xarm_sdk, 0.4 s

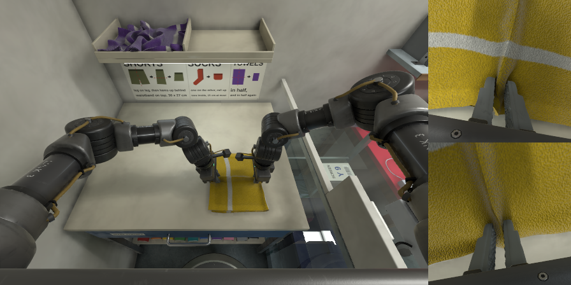R 468 -173 158, 0 0 -100, 100 -2 0, 12. L 470 -13 160, -1 -34 -94, -100 2 0, 14. Base. Head 0 52. Camera 124 0 831, 62 0 -78, 0 -100 0
right.set_servo_cartesian([467.7, -173.1, 158.5, 179.8, -0.1, 89.0])
right.set_gripper_position(91)
left.set_servo_cartesian([470.1, -12.6, 160.0, -180.0, -20.1, -91.3])
left.set_gripper_position(109)
base.move(0.0, 0.0, 0.0)
head.move(0.0, 51.6)

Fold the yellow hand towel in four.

right.set_servo_cartesian([468.1, -174.1, 155.9, 179.8, -0.1, 89.0])
right.set_gripper_position(43)
left.set_servo_cartesian([469.9, -12.4, 156.9, -179.8, -19.9, -91.4])
left.set_gripper_position(36)
head.move(0.0, 51.5)
